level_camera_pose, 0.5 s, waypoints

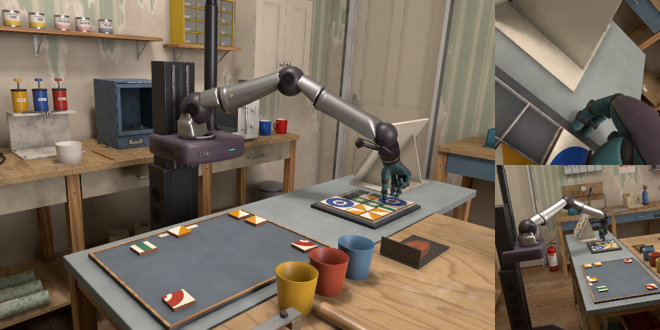R 500 419 1298, -4 99 -10, 73 10 68, 56, tips 15 11 124, 24 82 125, 7 82 126, -10 40 66, -21 39 60. Base. Camera 1311, 1 24 97, 100 -3 0
R625605574496599490573510568056t500500500i500500500m500500500r500500500l500500500 B500500500

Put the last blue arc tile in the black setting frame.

R620599572497599490574509566056t501500500i500501500
